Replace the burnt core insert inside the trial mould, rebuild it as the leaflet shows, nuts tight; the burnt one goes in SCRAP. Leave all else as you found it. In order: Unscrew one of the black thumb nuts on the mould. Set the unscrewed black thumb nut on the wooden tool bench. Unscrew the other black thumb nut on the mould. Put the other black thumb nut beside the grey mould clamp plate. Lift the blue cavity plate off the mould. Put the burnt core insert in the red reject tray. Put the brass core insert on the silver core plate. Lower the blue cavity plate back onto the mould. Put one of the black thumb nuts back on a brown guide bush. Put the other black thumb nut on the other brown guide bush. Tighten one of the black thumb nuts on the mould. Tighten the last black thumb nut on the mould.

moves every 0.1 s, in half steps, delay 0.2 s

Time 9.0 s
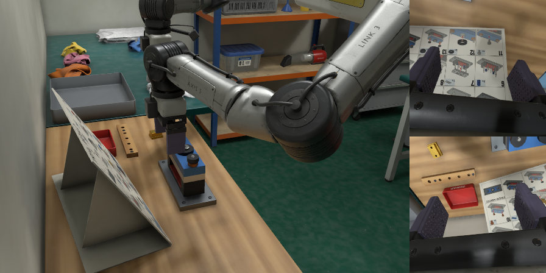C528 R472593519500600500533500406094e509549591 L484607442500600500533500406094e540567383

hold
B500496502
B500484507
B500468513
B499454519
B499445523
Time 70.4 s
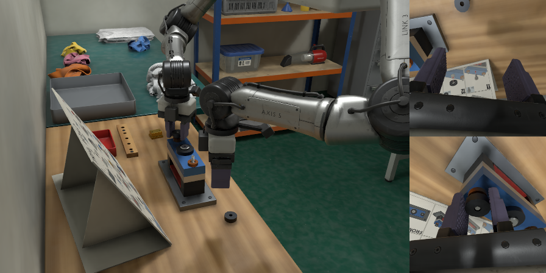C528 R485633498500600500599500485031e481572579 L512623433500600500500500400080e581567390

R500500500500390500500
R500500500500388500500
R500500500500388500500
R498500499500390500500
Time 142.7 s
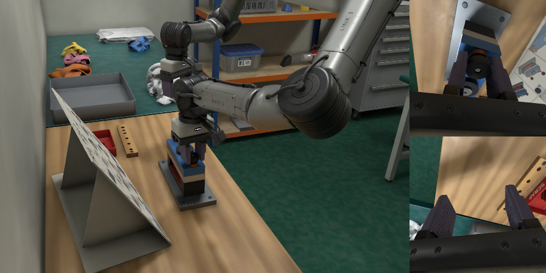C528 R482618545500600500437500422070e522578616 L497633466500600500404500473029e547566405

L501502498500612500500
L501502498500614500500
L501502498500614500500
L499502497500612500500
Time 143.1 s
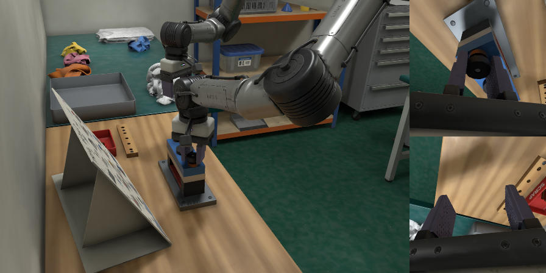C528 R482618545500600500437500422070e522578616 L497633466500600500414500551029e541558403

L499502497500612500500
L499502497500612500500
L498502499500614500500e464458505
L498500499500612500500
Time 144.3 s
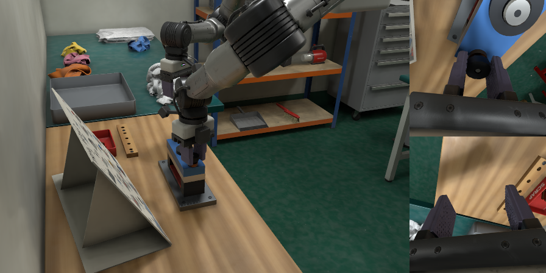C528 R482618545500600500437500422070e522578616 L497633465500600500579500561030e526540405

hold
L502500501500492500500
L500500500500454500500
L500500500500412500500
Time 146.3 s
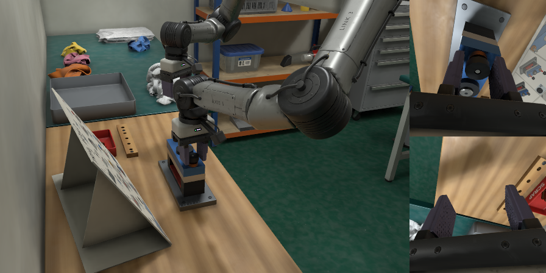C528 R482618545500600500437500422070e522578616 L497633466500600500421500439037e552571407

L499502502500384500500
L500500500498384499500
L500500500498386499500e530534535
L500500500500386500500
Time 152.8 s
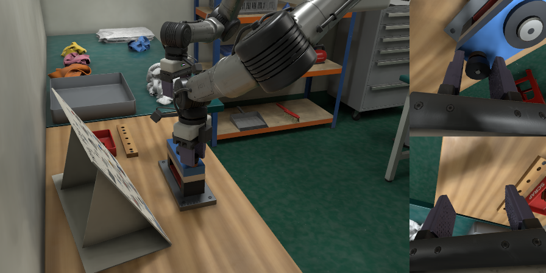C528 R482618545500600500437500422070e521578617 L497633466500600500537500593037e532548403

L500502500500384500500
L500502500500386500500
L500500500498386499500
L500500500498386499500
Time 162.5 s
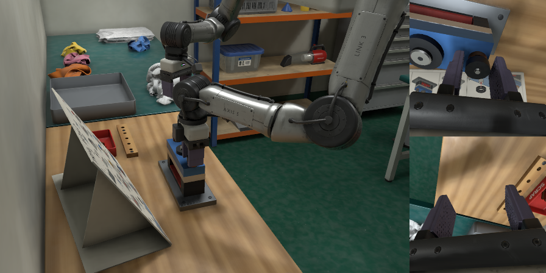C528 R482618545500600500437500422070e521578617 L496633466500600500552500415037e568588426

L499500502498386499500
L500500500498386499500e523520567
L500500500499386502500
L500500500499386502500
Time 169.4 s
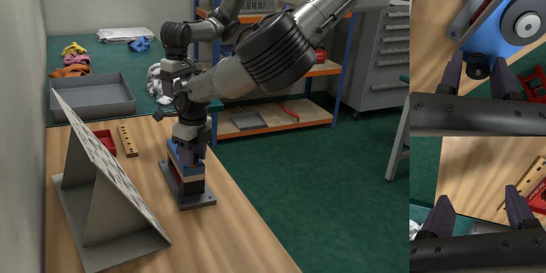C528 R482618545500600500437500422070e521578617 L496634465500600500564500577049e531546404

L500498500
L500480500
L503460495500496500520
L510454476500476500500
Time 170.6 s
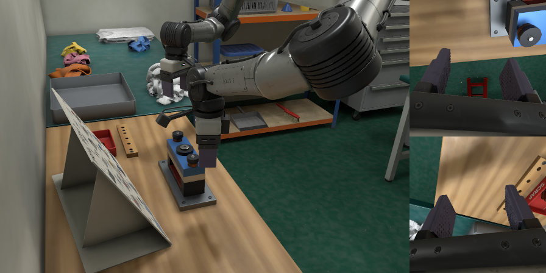C528 R482618545500600500437499422070e521578617 L507620443500600501482499598070e552541383

L524492451500458500500e544486474
L513496473500480500500
hold
L500500500500500500500
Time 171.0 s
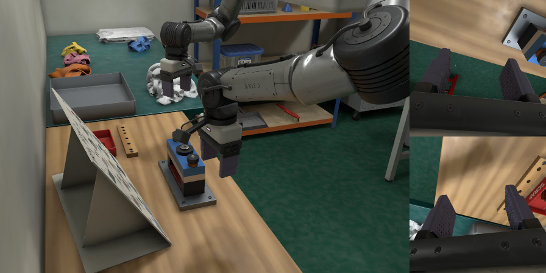C528 R482618545500600500437499422070e521578617 L512618433500600500451500587070e562539377

hold
hold
hold
hold
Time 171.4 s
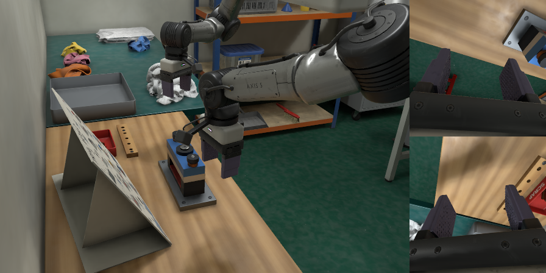C528 R482618545500600500437500422070e521578617 L512618433500600500450500587070e562539377

hold
hold
hold
hold
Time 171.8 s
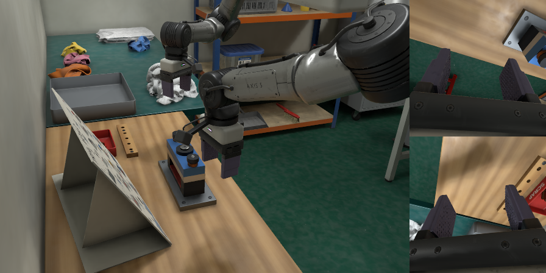C528 R482618545500600500437500422070e521578617 L512618433500600500451500587070e562539377

hold
hold
hold
hold
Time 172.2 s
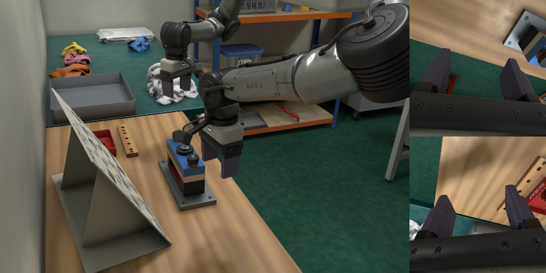C528 R482618545500600500437500422070e521578617 L512618433500600500451500587070e562539377

done
